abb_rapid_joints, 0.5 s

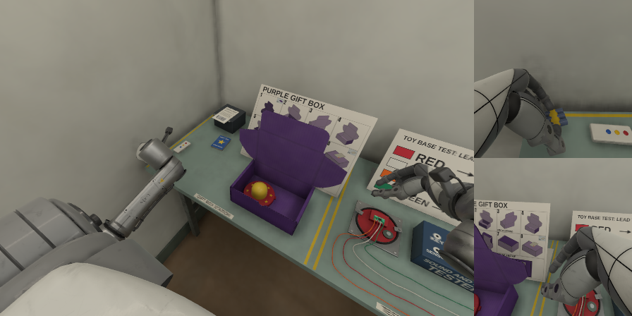R joints 38 47 -43 135 31 -76 95, 572 -80 238, 6 57 -82, 99 -11 0, 10, tips 15 32 135, 16 69 135, 7 47 80, -10 44 71. L joints -8 32 7 109 -13 -84 117, 464 638 55, 55 16 -82, 28 -96 0, 14, tips 16 -30 122, 18 -72 123, 7 -47 70, -11 -45 62. Torso joints 759. Base. Head 33 46. Camera 122 45 660, 58 38 -72, 54 -84 0
T_ROB_R: MoveAbsJ [37.5,46.6,-43.1,135.3,31.3,-76.5,94.8], vmax, fine, tool0;
T_ROB_R: g_MoveTo 10.4;
T_ROB_R: Set_thumb [15.4,31.6,134.6];
T_ROB_R: Set_index [16.5,69.4,135.5];
T_ROB_R: Set_middle [6.7,47.0,80.3];
T_ROB_R: Set_ring [-10.4,43.5,71.2];
T_ROB_L: MoveAbsJ [-7.8,31.6,7.4,109.1,-12.6,-84.1,116.9], vmax, fine, tool0;
T_ROB_L: g_MoveTo 13.6;
T_ROB_L: Set_thumb [16.2,-29.6,122.2];
T_ROB_L: Set_index [18.1,-71.6,123.0];
T_ROB_L: Set_middle [7.0,-47.4,70.1];
T_ROB_L: Set_ring [-10.8,-44.8,61.8];
Set_torso [759.5];
Set_base [0.0,0.0,0.0];
Set_head [33.0,45.6];

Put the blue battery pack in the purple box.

T_ROB_R: MoveAbsJ [37.6,46.6,-43.1,135.3,31.4,-76.5,94.8], vmax, fine, tool0;
T_ROB_R: g_MoveTo 10.5;
T_ROB_R: Set_thumb [15.5,31.4,134.6];
T_ROB_R: Set_index [16.2,70.0,135.5];
T_ROB_R: Set_middle [6.5,47.0,79.4];
T_ROB_R: Set_ring [-10.4,42.9,71.0];
T_ROB_L: MoveAbsJ [-8.0,26.9,0.3,115.2,-21.0,-84.3,119.8], vmax, fine, tool0;
T_ROB_L: g_MoveTo 0.2;
T_ROB_L: Set_thumb [16.7,-40.4,119.0];
T_ROB_L: Set_index [19.7,-60.8,119.1];
T_ROB_L: Set_middle [6.9,-48.4,67.7];
T_ROB_L: Set_ring [-10.8,-45.6,60.6];
